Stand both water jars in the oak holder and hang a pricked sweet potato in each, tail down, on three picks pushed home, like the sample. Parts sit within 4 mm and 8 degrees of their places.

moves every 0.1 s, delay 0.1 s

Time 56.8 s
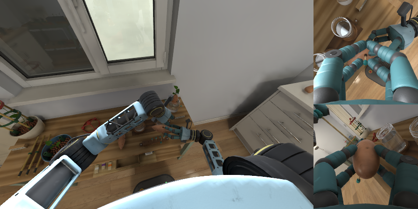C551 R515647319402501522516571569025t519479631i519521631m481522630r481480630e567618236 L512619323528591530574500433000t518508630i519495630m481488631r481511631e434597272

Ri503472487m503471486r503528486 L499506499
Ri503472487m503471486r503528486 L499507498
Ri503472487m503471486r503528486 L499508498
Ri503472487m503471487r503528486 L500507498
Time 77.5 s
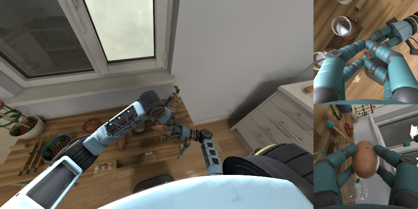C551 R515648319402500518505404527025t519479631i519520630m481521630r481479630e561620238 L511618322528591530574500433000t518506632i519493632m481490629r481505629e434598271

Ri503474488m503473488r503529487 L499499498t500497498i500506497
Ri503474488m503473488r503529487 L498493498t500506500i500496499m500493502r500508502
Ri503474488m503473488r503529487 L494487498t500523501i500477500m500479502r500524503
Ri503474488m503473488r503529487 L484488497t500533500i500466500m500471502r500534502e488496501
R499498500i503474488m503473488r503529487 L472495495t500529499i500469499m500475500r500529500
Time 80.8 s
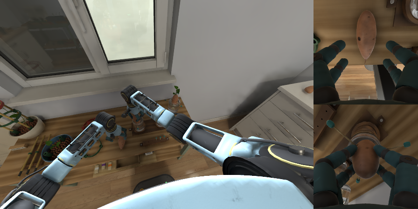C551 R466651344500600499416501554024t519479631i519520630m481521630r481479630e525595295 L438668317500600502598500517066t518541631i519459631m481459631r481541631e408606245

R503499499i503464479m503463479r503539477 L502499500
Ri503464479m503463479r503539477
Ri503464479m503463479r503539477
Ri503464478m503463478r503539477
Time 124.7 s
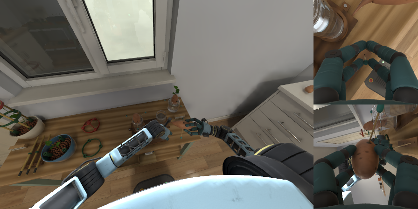C551 R542647325402500521495597477027t519478630i519521630m481520630r481480630e598606249 L514661321529590532574500433000t519507630i519494630m481489631r481512631e437612254

R452498488t499526488i503462477m503463477r503537478 L472472459499500500500
R452499487i503462477m503463477r503537478 L468466458
R454499488i503462477m503463477r503537478 L469458464
R459499489i503462478m503463478r503537479 L476449479498500501500
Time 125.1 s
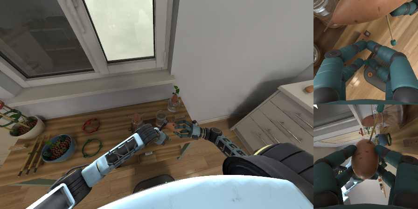C551 R528647322402500521495597477026t519479630i519521630m481520630r481480630e595608246 L506652310530590532574500433000t519507630i519494630m481489631r481512631e428613249

R467499491i503462478m503463478r503537479 L486440495e495490517
R477499494i503462478m503463478r503537479 L498436512e510486532
Ri503462478m503463478r503537479 L508436524e523481542
Rt498520492i503469484m503470484r503530485 L517441530498500500500e532478545
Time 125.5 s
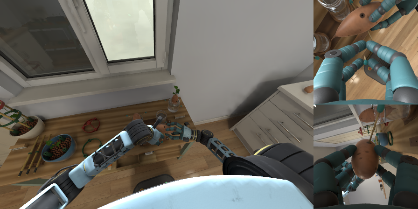C551 R516647319402500521495597478026t519479630i519521630m481520630r481481630e592611245 L501630308529590531574499433000t519507630i519494630m481489631r481512631e427609256

Rt498518494i504472487m504473487r504526488 L523450532
Ri504472487m504473487r504526488 L524466529499500500500
Ri504472487m504473487r504526488 L521484523
Ri504472487m504473487r504527488 L515500516
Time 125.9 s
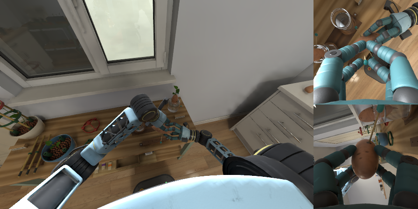C551 R515647319402500521495597477027t519478630i519521630m481520630r481480630e591611244 L508615319529591529574498433000t519507630i519494630m481489631r481512631e437602268

Ri504472487m504473487r504527488 L508511508
Ri504472487m504473487r504527488 L503513503t500499500
Ri504472487m504473487r504527487 Li500503499
Ri504472487m504473487r504527487
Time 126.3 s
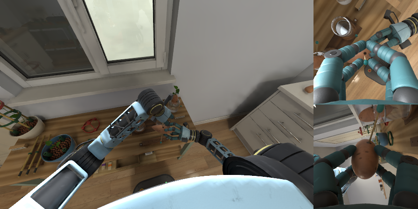C551 R515647319402500521495597477027t519478630i519521630m481520630r481480630e591611244 L511618322529591529574498433000t519508631i519494630m481489631r481512631e439602268

Ri504472487m504473487r504527487 Lt500498499
Ri504472487m504473487r504527487 Li500504498
Ri504472487m504473487r504527487
Ri504472487m504473487r504527487
Ri504472487m504473487r504527487
Ri504472487m504473487r504527487 L499500499
Ri504472487m504473487r504527487 L500501501499500498500
Ri504472487m504473487r504527487 L500503501498500498500
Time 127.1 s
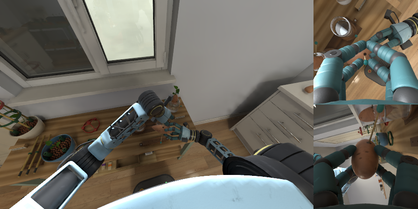C551 R515647319402500521495597477027t519478630i519521630m481520630r481480630e591611244 L511618322529591529574498433000t519508630i519495630m481489631r481512631e439602268

Ri504472487m504473487r504527487 L500504501498500498500
Ri504472487m504473487r504527487 L499505500
Ri504472487m504473487r504527487 L499505500500500499500i500503499
Ri504472487m504473487r504527487 L499505499
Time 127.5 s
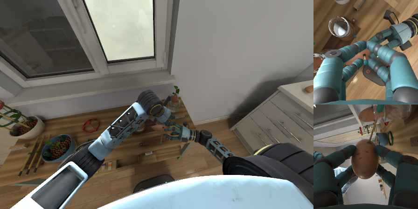C551 R515647319402500521495597477027t519478630i519521630m481520630r481480630e591611244 L512620323531591527574495433000t519508630i519495630m481489631r481512631e439603267

Ri504472487m504473487r504527487 L499506499
Ri504472487m504473487r504527487 L499507498
Ri504472487m504473487r504527487 L499508498i500504498
Ri504472487m504473487r504527487 L499507498t500499499i500503498m500505498r500494498
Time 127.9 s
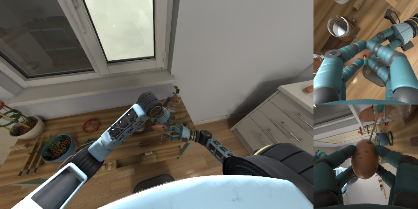C551 R515647319402500521495597477027t519478630i519521630m481520630r481480630e591611244 L512622323531591528574495433000t519508630i519494631m481489631r481512631e438603266

Ri504472487m504473487r504527487 Lt500503500i500498500m500501499r500498499
Ri504472487m504473487r504527487 L500502499t500506501i500492501m500497500r500502500
Ri504472487m504473487r504527487 Lt500507501i500490501m500496500r500504500
Ri504472487m504473487r504527487 Lm500496500
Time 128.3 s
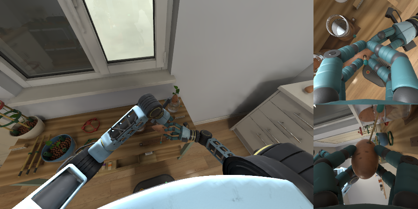C551 R515647319402500521495597477027t519478630i519521630m481520630r481480630e591611244 L512624323531591528574495433005t519511631i519491631m481487631r481513631e438604266

Ri504472487m504473487r504527487
Ri504472487m504473487r504527487 Lm500499500
Ri504472487m504473487r504527487
Ri504472487m504473487r504527487 L499498499
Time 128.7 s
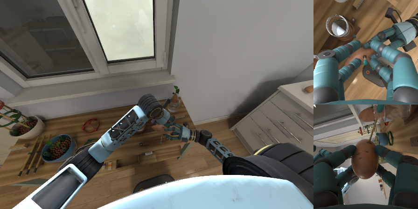C551 R515647319402500521495597477027t519478630i519521630m481520630r481480630e591611244 L512624323531591528574495433015t519515631i519484631m481484631r481516631e438604266

Ri504472487m504473487r504527487 L499497499
Ri504472487m504473487r504527487 L499495498
Ri504472487m504473487r504527487 L499492498
Ri504472487m504473487r504527487 L500491498501500501500
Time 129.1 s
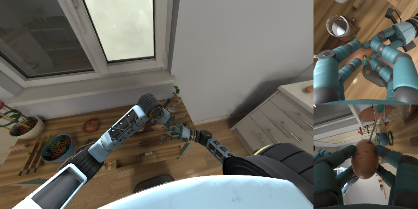C551 R515647319402500521495597477027t519478630i519521630m481520630r481480630e591611244 L512623323531591528574495433015t519515631i519484631m481484631r481516631e438604266

Ri504472487m504473487r504527487 L500491498503500503500
Ri504472487m504473487r504527487 L500493498503500503500
Ri504472487m504473487r504527487
Ri504472487m504473487r504527487 L500498499501500501500
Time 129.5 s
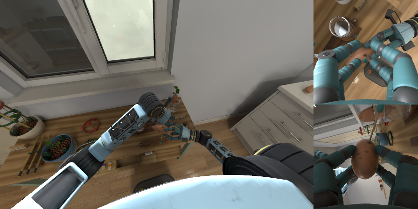C551 R515647319402500521495597477027t519478630i519521630m481520630r481480630e591611244 L512620323529591530574499433015t519515631i519484631m481484631r481516631e439603267

Ri504472487m504473487r505527487
Ri504472487m504473487r505527487
Ri505472487m505473487r505527487
Ri505472487m505473487r505527487 L499499498t500495500i500506500m500505500r500494500
Ri505472487m505473487r505527487
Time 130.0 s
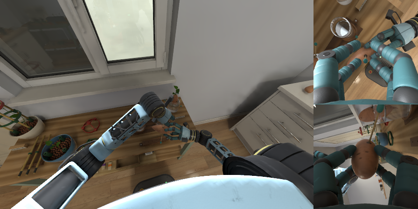C551 R515647319402500521495597477027t519478630i519521630m481520630r481480630e591611244 L512620323528591530574500433015t519515631i519484631m481484631r481516631e439603267

Ri505472487m505473487r505527487 Lt500495500m500505500
Ri505472487m505473487r505527487 Lt500494500i500506500m500505500r500494500
Ri505472487m505473487r505527487 L499499499t500495500i500506500m500505500r500494500
Ri505472487m505473487r505527487 Lt500495500i500506500m500505500r500494500
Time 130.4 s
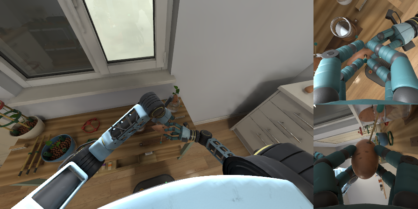C551 R515647319402500521495597477027t519478630i519521630m481520630r481480630e591611244 L512620323528591530574499433003t519509631i519490631m481490631r481510631e439603267

Ri505472487m505473487r505527487 Lt500498499i500503499m500503499r500497499
Ri505472487m505473487r505527487 Lt500494497i500508496m500508496r500492496
Ri505472487m505473487r505527487 L499500498t500495498i500507497m500507497r500494497
Ri505472487m505473487r505527487 L499501498m500506498
Ri505472487m505473487r505527487 L499503498
Ri505472487m505473487r505527487 L499504499
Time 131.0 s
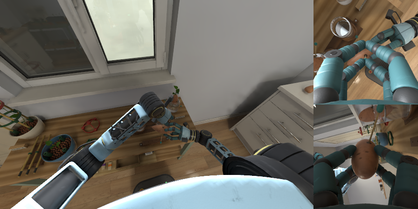C551 R515647319402500521495597477027t519478630i519521630m481520630r481480630e591611244 L512620323528591530574499433000t519506631i519493632m481493631r481506631e439603267

Ri505472487m505473487r505527487 L499506499i500506497m500505498
Ri505472487m505473487r505527487 L499507499r500495498
Ri505472487m505473487r505527487 L500508499t500497498m500504498r500496498
Ri505472487m505473487r505527487 L500509498m500503498r500497498
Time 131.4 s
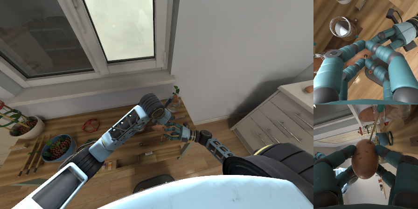C551 R515648319402500521495597477027t519478630i519521630m481520630r481480630e591611244 L512622323528591530574499433000t519506631i519493631m481494631r481504630e439603266

Rt498519493i505469485m505470485r505528486 L499509498r500498498
Rt498521491i505465481m505466481r505531483 Li500505498m500502499r500499499
Rt499523490i504461478m504462478r504534480 L499506499m500501499
Rt499524489i504460477m504461476r504535479 Lt500497499r500499500
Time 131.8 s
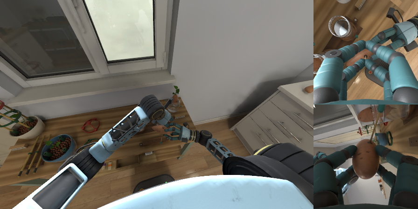C551 R515648319402501521496597477026t519479630i519522630m481521630r481482630e591611244 L512624323528591530574499433000t519506631i519493631m481494630r481505629e439604266

Ri504461478m504461477r504535479 L499503499
Ri504461478m504462477r504535479 L499501499m500501500r500500499
Ri504461477m504461477r504535479 L499498498t500499499i500503498m500499500r500502500
Ri504461477m504462477r504535479 L499496498t500504500i500497499m500493501r500508501
Ri504461478m504462477r504535479 L499496498t500510500i500491500m500487502r500514502
